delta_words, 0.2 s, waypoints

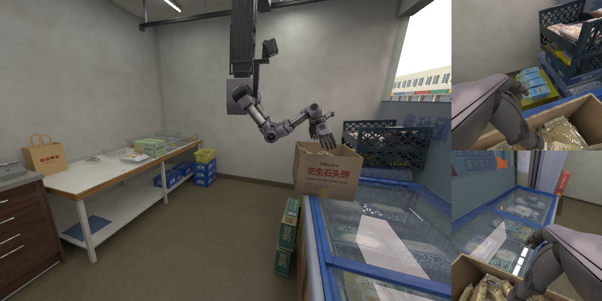R 661 264 1108, 45 89 3, -28 17 -95, 92, tips 15 -7 124, 25 99 126, 5 101 125, -16 100 122, -39 98 105. L 781 303 1484, 36 89 -27, -27 -18 -95, 84, tips 15 2 124, 25 -96 126, 5 -98 125, -15 -97 122, -37 -91 108. Base. Camera 651, 0 27 96, 100 -1 0

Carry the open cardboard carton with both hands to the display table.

R right 13 down 71 away 12 cw 1 close 33t500518500i498483500m500482500r502483500l503488504 L down 46 close 32t500483500i498516500m500518500r502517500l503514501 B500500500
